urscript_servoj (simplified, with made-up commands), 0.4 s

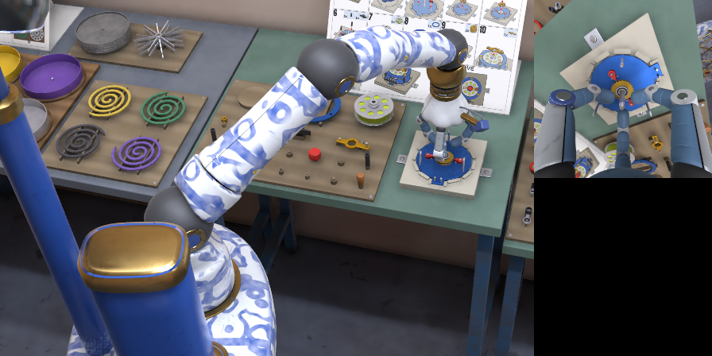R joints 59 54 14 68 -14 59 -147, 427 -461 45, 0 -1 -100, -25 97 -1, 26, tips 0 -21 133, 18 10 132, -18 11 133. Torso joints 512. Base. Camera -878 -301 1317, 69 11 -71, 5 -99 -10
servoj([1.0330, 0.9430, 0.2524, 1.1931, -0.2488, 1.0219, -2.5734])
rq_move(209)
set_thumb([0.000, -0.021, 0.133])
set_index([0.018, 0.010, 0.132])
set_middle([-0.018, 0.011, 0.133])
set_torso([0.512])
set_base([0.000, 0.000, 0.0000])

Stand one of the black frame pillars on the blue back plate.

servoj([0.9949, 0.8048, 0.2535, 1.3155, -0.2166, 1.0398, -2.4480])
rq_move(222)
set_thumb([0.000, -0.018, 0.132])
set_index([0.016, 0.010, 0.132])
set_middle([-0.016, 0.009, 0.133])
